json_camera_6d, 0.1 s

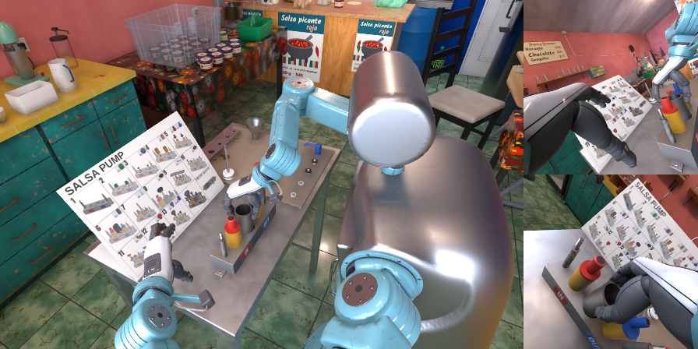R -50 109 861, 3 77 63, -97 -12 19, 42, tips 15 18 124, 21 75 125, 4 76 125. L -180 169 676, 11 19 98, 42 88 -22, 96, tips 15 12 123, 21 -106 124, 4 -106 125. Base. Camera 730, -3 -77 -63
{"right": {"position": [-0.050, 0.109, 0.861], "rotation": [-0.223, 0.625, -0.748, -0.974, -0.116, 0.193], "gripper": 0.042, "thumb": [0.015, 0.018, 0.124], "index": [0.021, 0.075, 0.125], "middle": [0.004, 0.076, 0.125]}, "left": {"position": [-0.180, 0.169, 0.676], "rotation": [0.901, -0.433, -0.018, 0.420, 0.882, -0.215], "gripper": 0.096, "thumb": [0.015, 0.012, 0.123], "index": [0.021, -0.106, 0.124], "middle": [0.004, -0.106, 0.125]}, "base": [0.000, 0.000, 0.000]}

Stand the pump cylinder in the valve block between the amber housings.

{"right": {"position": [-0.049, 0.111, 0.859], "rotation": [-0.223, 0.625, -0.748, -0.974, -0.120, 0.191], "gripper": 0.027, "thumb": [0.017, 0.044, 0.118], "index": [0.021, 0.058, 0.121], "middle": [0.004, 0.067, 0.123]}, "left": {"position": [-0.180, 0.169, 0.676], "rotation": [0.901, -0.434, -0.018, 0.420, 0.882, -0.215], "gripper": 0.096, "thumb": [0.015, 0.012, 0.123], "index": [0.021, -0.106, 0.124], "middle": [0.004, -0.106, 0.125]}, "base": [0.000, 0.000, 0.000]}
